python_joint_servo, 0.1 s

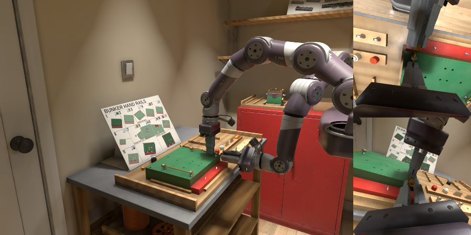R joints -59 63 49 55 62 -80 140, 475 121 77, 100 -3 -7, 0 -87 48, 14. L joints -8 51 17 72 -1 41 9, 541 123 88, -1 1 -100, -1 100 1, 3. Torso joints 766. Base. Camera 94 1059 494, 53 -81 -24, -84 -54 -3
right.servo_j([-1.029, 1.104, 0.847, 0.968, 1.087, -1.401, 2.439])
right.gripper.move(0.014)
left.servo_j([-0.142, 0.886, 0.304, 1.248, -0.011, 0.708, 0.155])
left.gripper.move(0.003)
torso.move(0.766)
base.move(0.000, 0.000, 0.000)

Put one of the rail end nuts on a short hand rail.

right.servo_j([-1.024, 1.103, 0.846, 0.968, 1.082, -1.398, 2.438])
right.gripper.move(0.000)
left.servo_j([-0.142, 0.885, 0.304, 1.248, -0.011, 0.707, 0.156])
left.gripper.move(0.000)
